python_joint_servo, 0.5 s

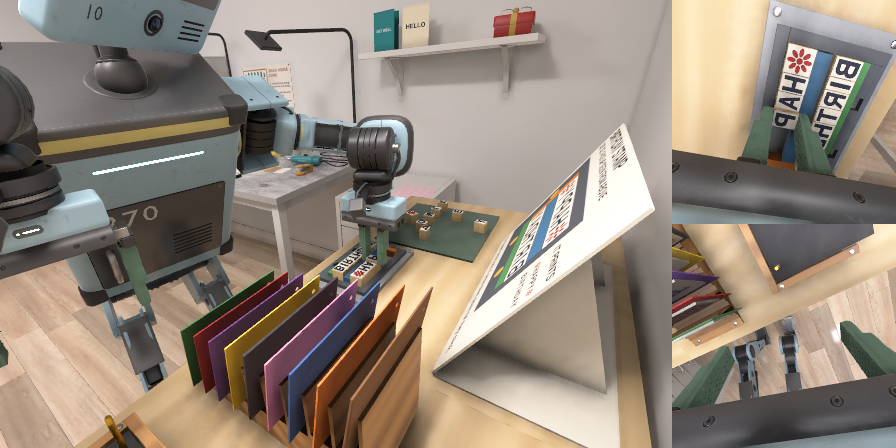R joints 134 43 -85 123 105 -96 82, 406 -159 161, -1 0 -100, 0 -100 0, 110. L joints 95 62 -62 128 82 -100 -16, 411 281 46, 0 0 -100, -98 -22 0, 23. Torso joints 340. Base. Camera 785 -124 366, -70 59 -41, 67 74 -7
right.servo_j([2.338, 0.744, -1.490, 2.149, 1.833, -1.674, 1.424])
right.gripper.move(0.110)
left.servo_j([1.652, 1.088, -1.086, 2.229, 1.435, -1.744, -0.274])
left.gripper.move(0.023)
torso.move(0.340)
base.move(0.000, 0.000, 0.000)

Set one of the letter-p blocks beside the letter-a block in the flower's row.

left.servo_j([1.640, 1.088, -1.092, 2.228, 1.422, -1.734, -0.276])
left.gripper.move(0.033)
